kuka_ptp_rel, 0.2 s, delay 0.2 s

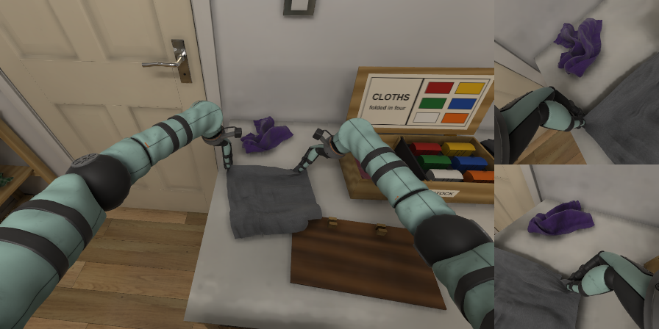R joints 63 23 -26 47 84 -80 54, 650 -111 30, -34 54 -77, 92 0 -40, 0, tips 14 36 105, 18 42 105, 4 36 105. L joints 78 25 -61 40 96 -78 55, 649 115 29, -40 -18 -90, -91 0 41, 0, tips 12 -38 104, 19 -42 106, 2 -38 105. Torso joints 220. Base. Head 5 38. Camera 161 7 563, 68 7 -73, 9 -100 -1

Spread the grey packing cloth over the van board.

R: PTP_REL {A1 -1.21, A2 1.46, A3 0.43, A4 4.67, A5 0.16, A6 -0.72, A7 2.12}
R: GRIP(0.2)
L: PTP_REL {A1 -0.43, A2 3.48, A3 -0.20, A4 7.19, A5 -1.21, A6 0.05, A7 3.96}
